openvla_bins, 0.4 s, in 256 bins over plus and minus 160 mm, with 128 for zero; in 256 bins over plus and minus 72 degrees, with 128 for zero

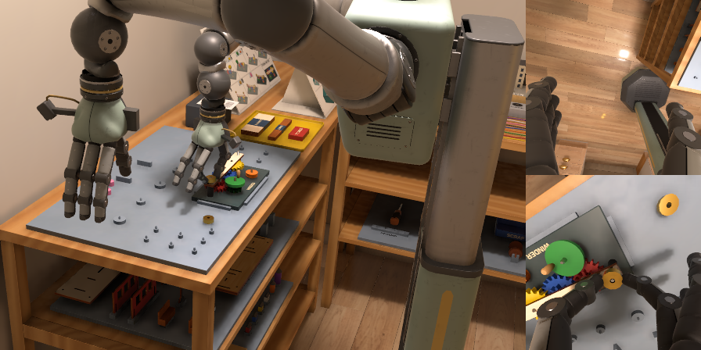R -127 0 1663, -7 90 43, -67 28 -69, 20, tips 0 -21 145, 23 89 139, 0 17 147, -23 89 139. L -238 18 1041, -6 90 43, 21 -41 89, 126, tips 0 76 145, 23 -74 147, 0 -74 147, -23 -74 147. Base. Camera 806, 6 -90 -43

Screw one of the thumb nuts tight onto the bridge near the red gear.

128 128 129 123 205 165 11 128 128 128 128 128 128 128 128 128 128 128 128 128 128 128 128 128 128 255 128 128 128 128 128 128 128 128 128 128 128 128 128 128 128
